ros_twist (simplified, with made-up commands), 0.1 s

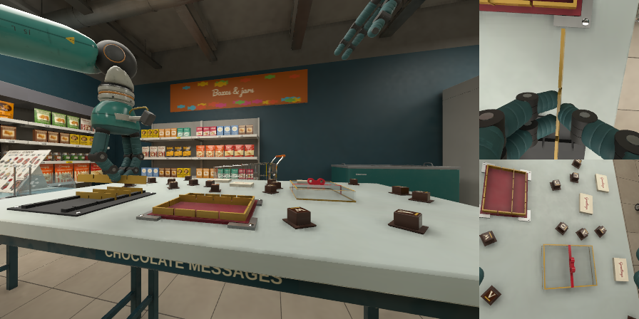R 595 -89 370, 21 58 -79, 93 13 34, 126, tips 0 -75 146, 12 74 147, -12 74 147. L 405 387 78, 3 1 -100, -99 -14 -3, 0, tips 0 6 144, 12 -7 146, -12 -7 146. Base. Head 20 0. Camera 177 31 110, 94 35 0, 35 -94 0

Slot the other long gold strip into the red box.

right_twist: {linear: {x: 0.000, y: 0.000, z: 0.000}, angular: {x: 0.00, y: 0.00, z: 0.00}}
right_gripper: {position: 0.126}
right_thumb: {thumb_x: 0.000, thumb_y: 0.000, thumb_z: 0.000}
right_index: {index_x: 0.000, index_y: 0.000, index_z: 0.000}
right_middle: {middle_x: 0.000, middle_y: 0.000, middle_z: 0.000}
left_twist: {linear: {x: 0.072, y: -0.221, z: 0.003}, angular: {x: -0.01, y: -0.06, z: 0.00}}
left_gripper: {position: 0.000}
left_thumb: {thumb_x: 0.000, thumb_y: 0.000, thumb_z: 0.000}
left_index: {index_x: 0.000, index_y: 0.000, index_z: 0.000}
left_middle: {middle_x: 0.000, middle_y: 0.000, middle_z: 0.000}
cmd_vel: {linear: {x: 0.000, y: 0.000}, angular: {z: 0.00}}
head: {pan: 0.00, tilt: 0.00}
